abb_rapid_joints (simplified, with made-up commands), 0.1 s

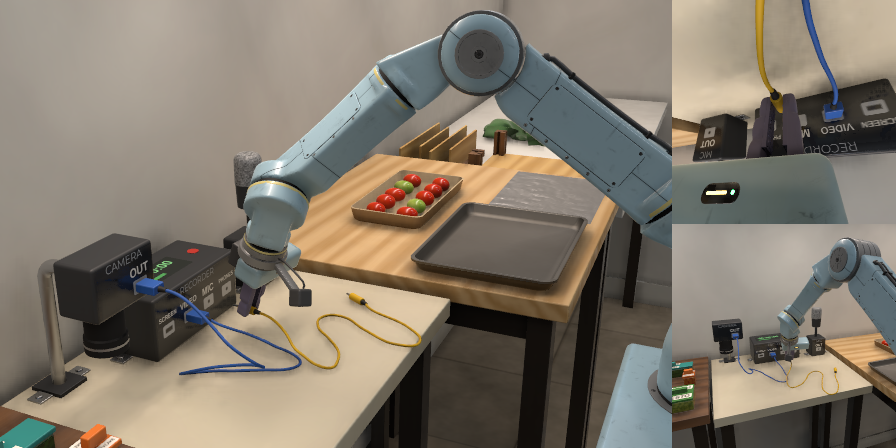R joints -6 47 8 87 -34 34 30, 696 104 26, 34 -4 -94, 13 99 0, 10. Torso joints 503. Base. Camera 103 1030 554, 41 -85 -34, -90 -43 -1
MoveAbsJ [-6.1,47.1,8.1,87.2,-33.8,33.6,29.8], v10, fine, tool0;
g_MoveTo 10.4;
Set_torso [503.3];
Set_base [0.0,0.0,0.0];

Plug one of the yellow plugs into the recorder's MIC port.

MoveAbsJ [-3.4,48.4,11.9,84.5,-34.5,35.0,22.6], v200, fine, tool0;
g_MoveTo 0.0;
Set_base [0.0,-0.1,0.0];
